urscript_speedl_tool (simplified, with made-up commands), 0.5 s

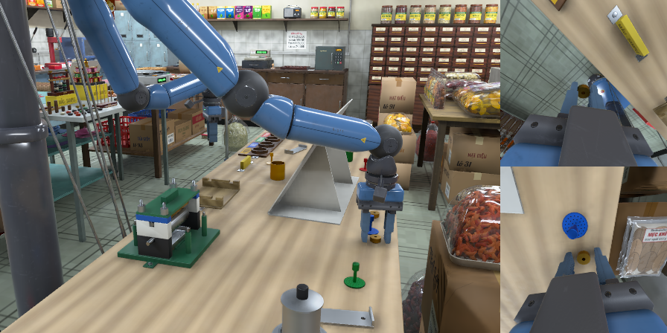R 293 437 932, 0 100 0, 99 0 -11, 41. L -138 357 1602, 0 100 0, 31 0 -95, 23. Base. Camera 1273, 0 28 96, 100 -1 0

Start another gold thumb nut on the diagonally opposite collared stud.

right: speedl(in_tool([0.000, 0.000, 0.000, 0.00, 0.00, 0.00]), a=5)
right: rq_move(254)
left: speedl(in_tool([0.000, 0.000, 0.000, 0.00, 0.00, 0.00]), a=5)
left: rq_move(255)
set_base([0.000, 0.000, 0.000])
